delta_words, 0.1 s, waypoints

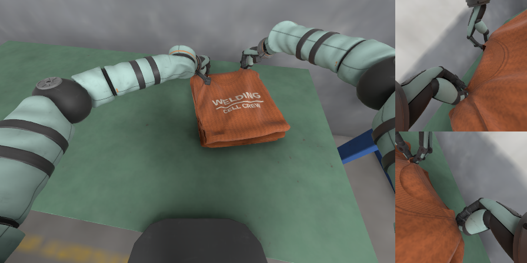R 200 401 561, -2 100 4, -43 -4 90, 0, tips 12 40 101, 18 43 104, 4 45 104. L 30 393 518, 14 95 29, -40 32 -86, 0, tips 14 -36 102, 18 -46 105, 3 -46 104. Base. Head 0 45. Camera 470, 0 85 53, 100 0 0

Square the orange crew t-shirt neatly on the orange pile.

R up 4 away 2 tipaway 0t502506498i499492496m500497499 L up 3 away 1 tipnear 3 ccw 2 tipleft 1t501490496i499510496m500503499 B500500500 E500500
